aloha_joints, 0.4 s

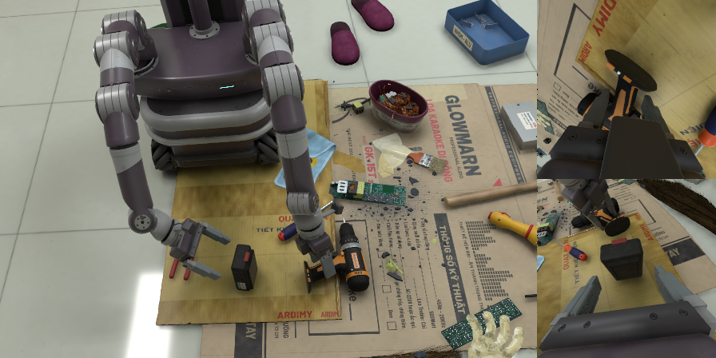R joints -8 72 15 59 78 47 45, 579 40 110, 15 76 -64, 98 -19 0, 94. L joints 9 77 -2 76 -27 16 -44, 578 300 52, 21 19 -96, -84 -46 -28, 58. Torso joints 13. Camera 1331 278 1335, -63 -7 -77, -1 100 -9
[0.160, 1.353, -0.040, 1.335, -0.475, 0.283, -0.773, 0.62, -0.135, 1.265, 0.259, 1.031, 1.355, 0.822, 0.789, 1.00, 0.013]

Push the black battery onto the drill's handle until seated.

[0.270, 1.427, -0.107, 1.246, 0.286, 0.426, -1.631, 0.62, -0.135, 1.264, 0.260, 1.032, 1.356, 0.822, 0.788, 1.00, 0.013]
